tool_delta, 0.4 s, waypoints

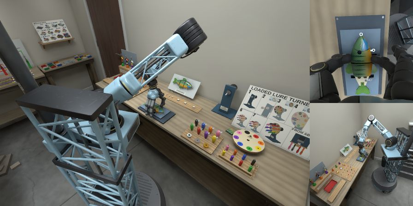R -6 731 924, 17 97 -19, -76 1 -65, 50, tips 0 -38 161, 30 94 176, 0 36 164, -30 94 176. Base. Camera 773, -3 59 81, 100 4 0

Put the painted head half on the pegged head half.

R500500500500500500503t500499503i500501500m500502503r500500500 B500500500
